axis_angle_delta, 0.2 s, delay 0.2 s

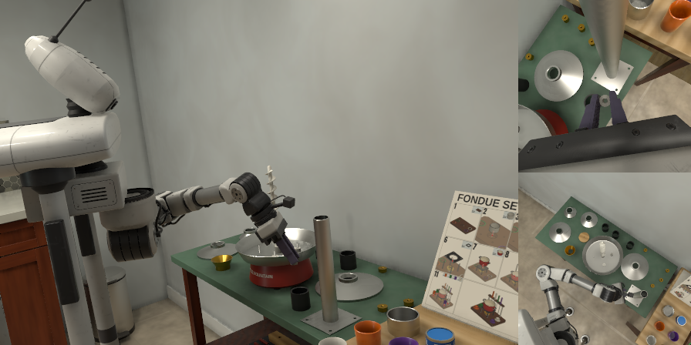R 633 38 168, 44 -19 -88, -39 -92 0, 18. Base. Camera 344 -1229 652, 17 97 -19, 97 -19 -11

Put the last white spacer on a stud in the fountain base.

position: -0.9 11.6 1.1; rotation: -0.28 -0.94 0.21 3.0; gripper: 0.0
base: 0.0 0.0 0.0
